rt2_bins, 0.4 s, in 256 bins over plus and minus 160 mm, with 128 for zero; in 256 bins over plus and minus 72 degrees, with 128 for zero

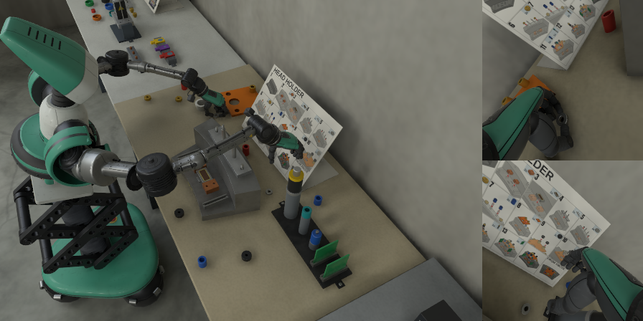R 702 -404 170, 1 0 -100, 100 3 1, 70, tips 15 4 125, 21 89 126, 4 89 125, -13 90 122, -28 92 108. L 654 66 -4, 0 0 -100, -87 50 0, 11, tips 17 -27 107, 18 -63 108, 6 -43 74, -10 -40 66, -22 -39 60. Base. Camera 166 -1176 1168, 30 61 -74, 90 -44 -1

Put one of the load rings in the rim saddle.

0 128 128 128 128 128 128 68 128 128 128 128 128 128 128 128 128 128 128 128 128 128 128 128 128 131 128 128 128 255 128 125 127 129 129 126 128 128 126 128 128 126 129 128 125 128 128 128
